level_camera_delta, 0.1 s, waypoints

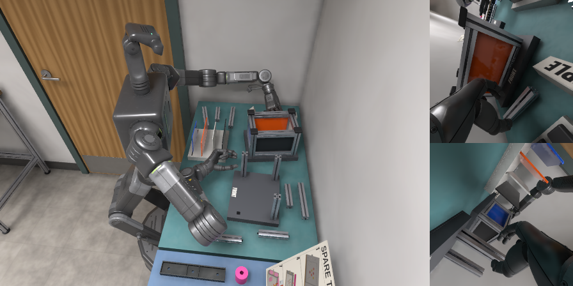R 59 923 817, 100 0 1, -1 2 100, 43, tips 15 17 124, 24 75 125, 6 76 125, -10 40 66, -22 39 59. L 306 981 1184, 49 86 -9, 18 0 98, 53, tips 15 -13 125, 24 -81 126, 7 -81 126, -10 -40 66, -21 -39 59. Base. Camera 1904, -2 70 71, 100 3 0

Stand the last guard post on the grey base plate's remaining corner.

R501500501500500500501t499500500i500500500m500500500r500500500l500500500 L500510500500500500493t500494500i500505500m500505500r500500500l500500500 B500500500
